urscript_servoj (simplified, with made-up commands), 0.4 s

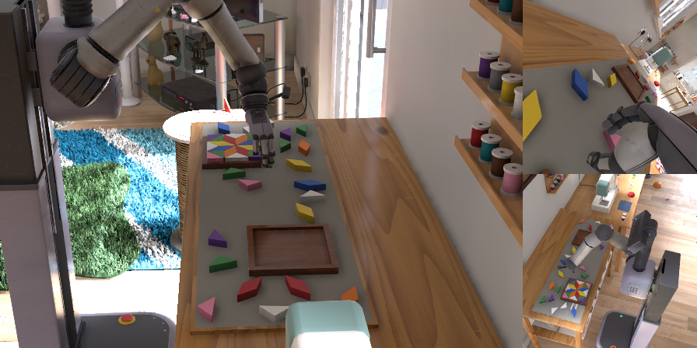R joints 137 -14 20 103 -49 -56 143, 458 -90 59, 0 0 -100, 14 -99 0, 37, tips 13 15 104, 20 64 105, 5 64 105, -8 34 56. Torso joints 716. Base. Camera 377 -1762 839, 4 90 -44, 100 -5 -1
servoj([2.3915, -0.2433, 0.3464, 1.8029, -0.8618, -0.9810, 2.5032])
rq_move(139)
set_thumb([0.013, 0.015, 0.104])
set_index([0.020, 0.064, 0.105])
set_middle([0.005, 0.064, 0.105])
set_ring([-0.008, 0.034, 0.056])
set_torso([0.716])
set_base([0.000, 0.000, 0.0000])

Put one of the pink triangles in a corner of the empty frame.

servoj([2.4872, -0.1950, 0.3505, 2.0223, -1.1881, -0.7733, 2.4735])
rq_move(138)
set_thumb([0.013, 0.014, 0.104])
set_base([0.000, 0.000, 0.0001])
